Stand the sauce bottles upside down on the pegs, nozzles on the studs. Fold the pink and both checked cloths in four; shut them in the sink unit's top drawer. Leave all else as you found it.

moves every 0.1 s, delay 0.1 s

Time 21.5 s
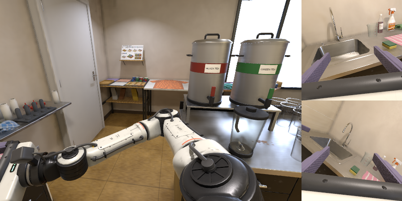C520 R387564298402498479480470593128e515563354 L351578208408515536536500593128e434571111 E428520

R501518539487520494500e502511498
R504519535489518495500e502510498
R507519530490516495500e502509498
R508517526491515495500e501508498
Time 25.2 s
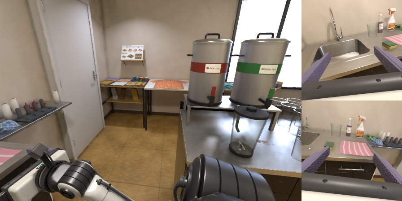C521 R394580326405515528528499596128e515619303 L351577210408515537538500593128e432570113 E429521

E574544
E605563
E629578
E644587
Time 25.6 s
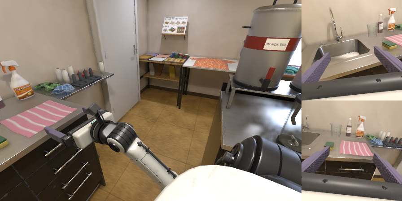C535 R442574360423515562563500578128e544613292 L357571270430515570571500571128e394564149 E452534

E648589
E641584
E623573
E596557
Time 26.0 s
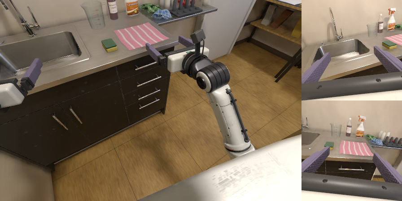C558 R540564372480515597598500521128e576604254 L417562355489515598599500511128e370555237 E491558

E561536
hold
hold
hold
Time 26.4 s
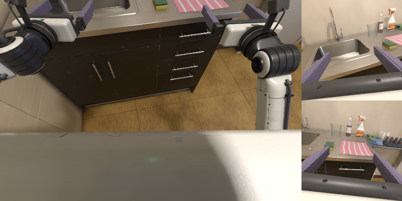C563 R561563366495515599600500506128e579602244 L437560368504515599600500496128e372553258 E500563

hold
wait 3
B506500500
B520500500
B535500500
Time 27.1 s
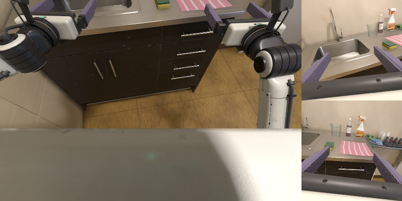C563 R561562365495514599600499505128e579602246 L438560368505514599600500495128e372553261 E500563

B544500500
B544500500
B535500500
B518500500
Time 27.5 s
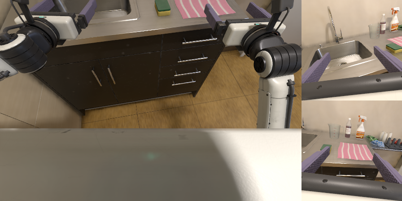C563 R562563365495515599600500505128e579602243 L437561368505515599600500495128e372553258 E500563

B505500498
B503500493
B509500486
R501502502 B516500478
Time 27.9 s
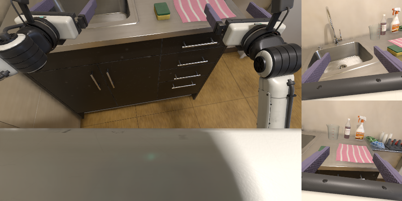C563 R562562365495514599600499505128e579602245 L438560368505515599600500495128e373553261 E500563

B521499470
R501500500 L501500501 B526499464
B531499458
R501501501 L501501501 B536499451
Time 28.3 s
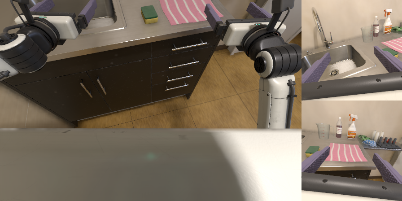C563 R562563365495515599600500505128e580602245 L438560368505515599600500495128e373553263 E500563

L501501501500501500500 B539498445
R501500500500501501500 B543497440
R501500500 B546497435
B549497431
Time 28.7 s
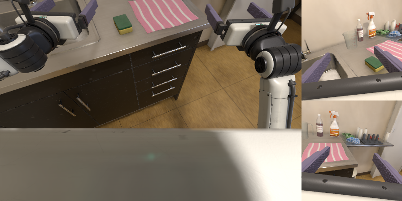C563 R562562365496515599600500504128e580602244 L438560368506515599600500494128e374553265 E500563

R501501500 B552497428
B554496424
L501500500 B556496421
B557496420
